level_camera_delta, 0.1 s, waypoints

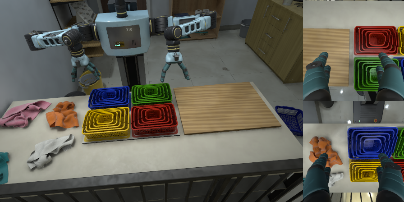R -389 574 802, 1 100 -3, 100 0 8, 112, tips 19 -67 131, 19 66 131, -19 66 131, -19 -66 131. L 92 574 759, 3 91 -42, -100 0 -7, 112, tips 19 66 131, 19 -66 131, -19 -66 131, -19 66 131. Base. Camera 806, -4 70 72, 100 5 0

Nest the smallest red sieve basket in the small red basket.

R457500500503500501499t500501500i500500500m500500500r500500500 L501500499t500500500i500501500m500500500r500500500 B500501500
